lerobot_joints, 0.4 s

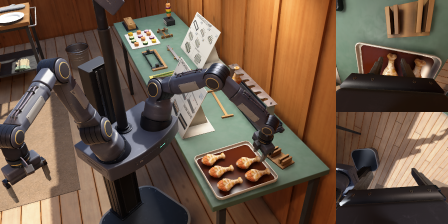R joints 52 -5 -6 85 -11 83 -59, 202 -560 397, 0 0 -100, 0 -100 0, 110. L joints -2 63 -33 69 1 58 50, 536 348 58, -20 10 -97, 88 -43 -23, 50. Torso joints 582. Base. Camera 1112 -782 1247, -58 56 -59, 73 68 -8
{"right_j1.pos": 52.3, "right_j2.pos": -5.2, "right_j3.pos": -6.4, "right_j4.pos": 84.8, "right_j5.pos": -10.9, "right_j6.pos": 83.2, "right_j7.pos": -59.2, "right_grip.pos": 100, "left_j1.pos": -2.3, "left_j2.pos": 62.8, "left_j3.pos": -32.8, "left_j4.pos": 68.6, "left_j5.pos": 1.2, "left_j6.pos": 58.0, "left_j7.pos": 50.0, "left_grip.pos": 45, "t1.pos": 582.4, "forward.pos": 0.0, "left.pos": 0.0, "turn_left.pos": 0.0}

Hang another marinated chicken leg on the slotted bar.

{"right_j1.pos": 52.3, "right_j2.pos": -5.2, "right_j3.pos": -6.5, "right_j4.pos": 84.8, "right_j5.pos": -10.9, "right_j6.pos": 83.2, "right_j7.pos": -59.2, "right_grip.pos": 100, "left_j1.pos": -0.5, "left_j2.pos": 65.4, "left_j3.pos": -32.1, "left_j4.pos": 69.4, "left_j5.pos": 1.7, "left_j6.pos": 54.0, "left_j7.pos": 49.6, "left_grip.pos": 9, "t1.pos": 582.4, "forward.pos": 0.0, "left.pos": 0.0, "turn_left.pos": 0.0}
